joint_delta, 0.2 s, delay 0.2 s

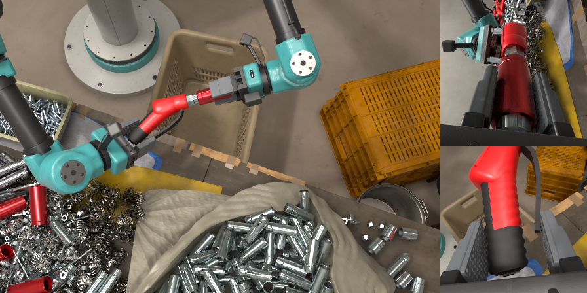R joints 9 72 52 -139 -83 -130, 792 -100 885, -21 89 -41, 96 27 8, 52. L joints 3 73 34 55 95 -17, 784 93 920, -22 -96 -20, 2 20 -98, 33. Camera 1160 -100 1828, -27 15 -95, 43 90 2

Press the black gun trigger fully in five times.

R497515468498486515488 L499505492501511497491
